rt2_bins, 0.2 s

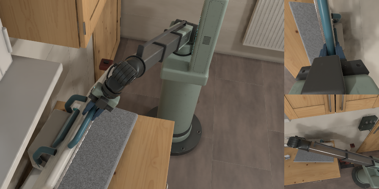R 358 941 1285, 51 24 -83, 86 -12 50, 26. Camera 105 1688 2282, 6 -66 -75, -98 -17 7

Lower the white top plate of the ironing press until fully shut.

0 128 128 128 128 128 128 255
